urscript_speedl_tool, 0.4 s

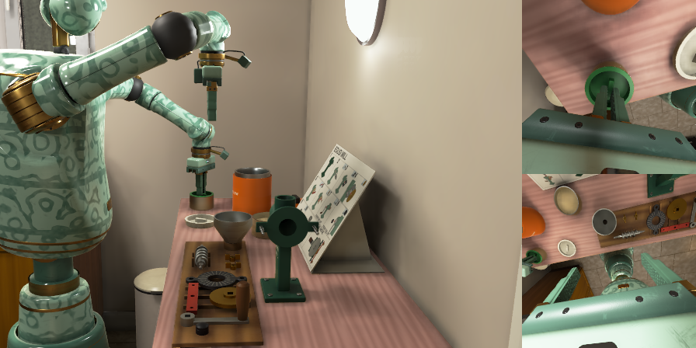R -124 153 1421, 0 100 0, 11 0 -99, 110. L -197 468 1853, 0 100 0, -45 0 -90, 8. Base. Camera 530, 0 21 98, 100 -2 0

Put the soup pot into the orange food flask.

speedl(in_tool([0.000, 0.000, 0.000, 0.00, 0.00, 0.00]), a=5) # right
rq_move(0) # right
speedl(in_tool([0.052, -0.011, -0.163, 0.00, 0.00, -0.04]), a=5) # left
rq_move(255) # left
set_base([0.000, 0.000, 0.000])
